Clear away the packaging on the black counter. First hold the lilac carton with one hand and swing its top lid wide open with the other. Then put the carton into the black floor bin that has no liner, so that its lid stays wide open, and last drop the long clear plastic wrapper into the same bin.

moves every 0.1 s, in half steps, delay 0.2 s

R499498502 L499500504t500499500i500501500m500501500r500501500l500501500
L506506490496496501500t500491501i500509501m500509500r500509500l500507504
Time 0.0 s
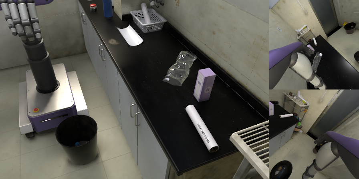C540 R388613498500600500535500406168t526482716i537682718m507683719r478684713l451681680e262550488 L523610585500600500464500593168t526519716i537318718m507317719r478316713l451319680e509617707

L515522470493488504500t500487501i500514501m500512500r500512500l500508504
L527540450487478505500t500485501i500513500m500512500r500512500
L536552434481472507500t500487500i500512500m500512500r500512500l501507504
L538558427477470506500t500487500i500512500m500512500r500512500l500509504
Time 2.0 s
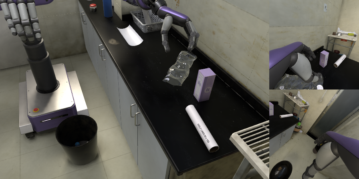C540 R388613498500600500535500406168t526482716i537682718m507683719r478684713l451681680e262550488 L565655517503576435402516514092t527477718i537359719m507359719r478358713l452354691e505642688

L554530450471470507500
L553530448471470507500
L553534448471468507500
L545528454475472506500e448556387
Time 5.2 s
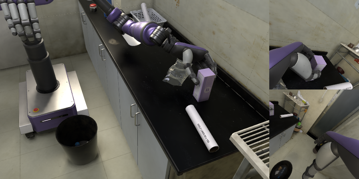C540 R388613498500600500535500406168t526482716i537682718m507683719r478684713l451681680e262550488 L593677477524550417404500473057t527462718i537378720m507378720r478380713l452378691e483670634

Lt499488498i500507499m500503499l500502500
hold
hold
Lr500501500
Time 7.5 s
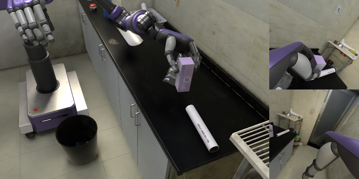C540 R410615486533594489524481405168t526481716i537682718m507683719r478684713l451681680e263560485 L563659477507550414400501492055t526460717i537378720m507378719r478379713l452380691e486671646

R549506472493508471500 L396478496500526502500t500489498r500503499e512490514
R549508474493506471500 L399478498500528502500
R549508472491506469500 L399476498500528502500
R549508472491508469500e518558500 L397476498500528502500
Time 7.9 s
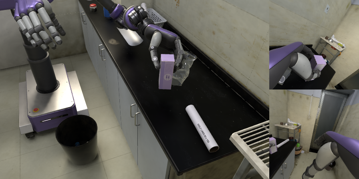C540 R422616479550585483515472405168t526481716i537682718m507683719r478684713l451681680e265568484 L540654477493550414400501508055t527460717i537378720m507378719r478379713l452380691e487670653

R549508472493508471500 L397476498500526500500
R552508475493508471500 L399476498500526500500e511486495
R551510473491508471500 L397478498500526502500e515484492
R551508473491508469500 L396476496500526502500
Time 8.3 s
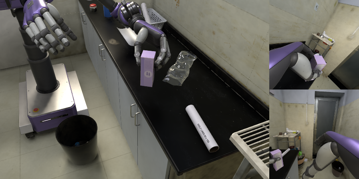C540 R434617472564573476504465406168t526481716i537682718m507683719r478684713l451681680e269577485 L518648476479550416403501525055t527460717i537379720m507378719r478379713l452380691e488669657

R551510473493506469500 L397476498500526502500
R549510474493506471500e539564517 L397474498500526502500
R549510472491508471500e544560522 L401476497500526502500
R540506478492508475500 L419480499500522500500
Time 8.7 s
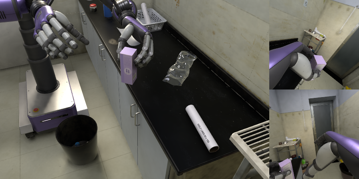C540 R447618464577555469491460409168t526481716i537682718m507683719r478684713l451681680e278591488 L492643475464550421409500542055t527460717i537379720m507378719r478379713l452380691e491667657

R528506487496504482500 L440486500500516500500
R513500493497504488500 L465492500499512502500
hold
hold
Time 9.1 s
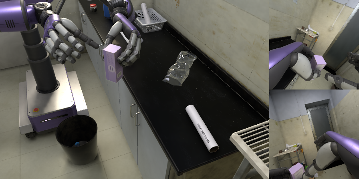C540 R454619460582545464484459410168t526481716i537682718m507683719r478684713l451681680e283598490 L479640475457551425414501551055t527460717i537379720m507378719r478379713l452380691e491666655

hold
hold
hold
R499496504
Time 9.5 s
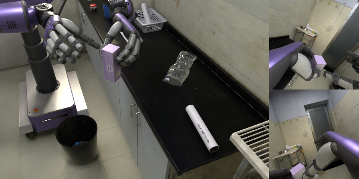C540 R454619460582543463482458411168t526481716i537682718m507683719r478684713l451681680e284599491 L479640475455550426415500552055t527460717i537379720m507378719r478379713l452380691e492665655

R497494505
hold
hold
hold
R513498493
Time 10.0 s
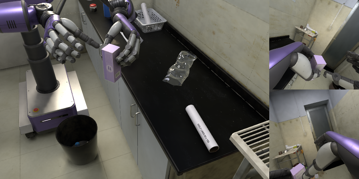C540 R454618460582543463482458411168t526481716i537682718m507683719r478684713l451681680e283599491 L479640475454550426415500553055t527460717i537379720m507378719r478379713l452380691e492665655

R525496486499498502500e519520512
R532494480499498504500e525532517
R529494483e529528518
R520488489
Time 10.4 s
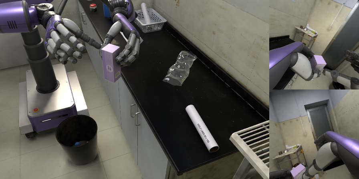C540 R457618458582544464483458411168t526481716i537682718m507683719r478684713l451681680e285600492 L479640475455550426415500552055t527460717i537379720m507378719r478379713l452380691e492665655

R509482496
R504476499
R502474501
R506472501500502500500
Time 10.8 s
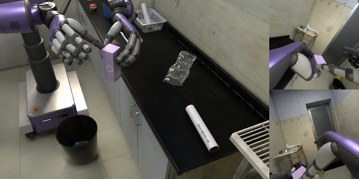C540 R462617455582545464484458411168t526481716i537682718m507683719r478684713l451681680e288601494 L479640475455550426415500552055t527459717i537378720m507378719r478379713l452380691e492666655

R510472498
R511470495e516486508
R511468493t501501501e518470508
R515468492t502502501e519470510 Lt498490498i499508498m500502500r501502499
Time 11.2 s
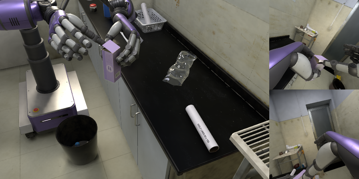C540 R463611454582546464484458411168t526480716i537682718m507683719r478684713l451681680e290599494 L479640475455550426415500552055t527459717i537378720m507378719r478379713l452380691e492665655

R517474492
R515480494
R509486496
R504490499 Lr500501500
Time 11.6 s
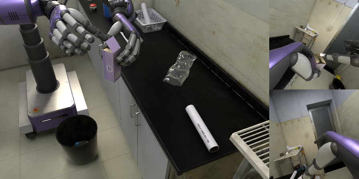C540 R466605452582545465484458410168t528482716i537682718m507683719r478684713l451681680e292592495 L479640475454550426415500552055t527459717i536378720m507378719r478379712l452380691e492665655

Rt499500500
Rt498500500
hold
R499498502
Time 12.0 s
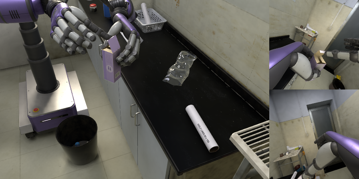C540 R468603451582546464484458410168t528482716i537682718m507683719r478684713l451681680e294591496 L479640475454550426415500552055t526459717i536378720m507378719r479379713l452380691e492665655

R492494508t498500500
R484492512500500502500t498500500
R477502516
R477518516e490516494
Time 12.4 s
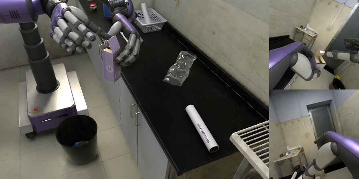C540 R467603452582545464484458411168t527482716i537682718m507683719r478684713l451681680e293591496 L479640475454550426415500552055t526459717i536378719m507378719r479379713l452380691e492665655

R494536508t501500500e502522501
R515538494
R533530484500500502500
R538510479
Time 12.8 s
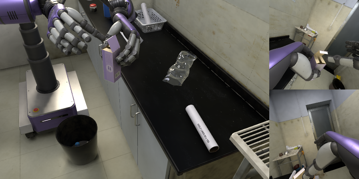C540 R464606454581546464484458411168t526481716i537682718m507683719r478684713l451681680e291592494 L479640475454550426415500553055t526460717i536379719m507378719r479379713l452380691e492665655

R540494480
R538488479e544500530
R537486481e545498532
R533484482e545500532
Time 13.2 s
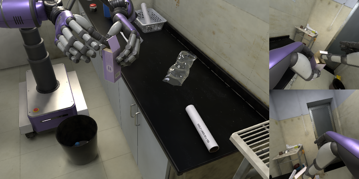C540 R472611449581547465485459410168t527482716i537682718m507683719r478684713l451681680e297595498 L479640475455550426415500552055t526460717i536379719m507378719r479379713l452380691e492666655

R527488485
R524494488
R517500492
hold
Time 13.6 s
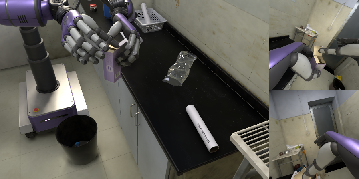C540 R480609444581547465485459410168t527482716i537682718m507683719r478684713l451681680e304592503 L479640475455550426415500552055t526460717i536379719m507378719r479379713l452380691e492665655

R484488512
R460478524t499500500
R441472537e455496468
R429472546e443492460
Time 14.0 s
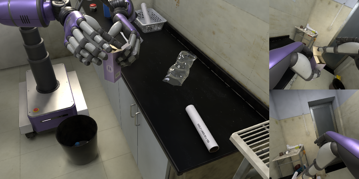C540 R481609443581547464484459410168t527482716i537682718m507683719r478684713l451681680e306593504 L479640475454550426415500552055t526460717i536379719m507378719r479379713l452380691e492666655

R423478549e437498460
R424486551e438504464
R424488551e441504467 Lt501489499i501507499m500503499
R425488549e444504470
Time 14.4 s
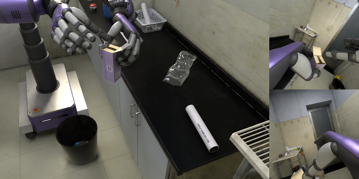C540 R466603452581545463482458411168t526482716i537682718m507683719r478684713l451681680e293591495 L479640475454550426415500553055t526460717i536379719m507378719r479379713l452380691e492666655

R438490542e451506477
R456492529e468502485
R479496517
hold
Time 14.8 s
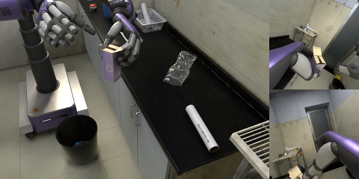C540 R450601462581545463482458411168t526482716i537682718m507683719r478684713l451681680e281591489 L479640475454550426415500553055t526460718i537379720m507378719r479379713l452380691e492665655

hold
hold
hold
hold
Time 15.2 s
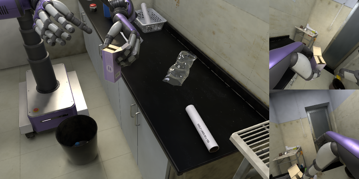C540 R448601463581546464484458411168t526482716i537682718m507683719r478684713l451681680e279590488 L479640475454550426415500552055t526460718i537379720m507378719r479379713l452380691e492665655

R476496493 L479512513509498496500
R451492485e452508481 L457528525517498494500
R426486475e427504472 L434540534524498490500
R414484469e414504469 L421552540530500489500e502492458
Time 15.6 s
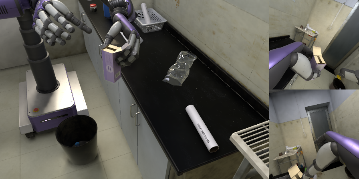C540 R446601463581547464484458411168t526481716i537682718m507683719r478684713l451681680e278590488 L478642476455552427415499552055t526460718i537379720m507378719r479379713l452380691e492665655

R412488468e407504471 L416560543534500488500e500490447
R410488466e406504475 L413562541534502488500e493494436
R408486467e405504480 L413560541536502489500e489496427
R412488468e408504483 L415560541536504489500
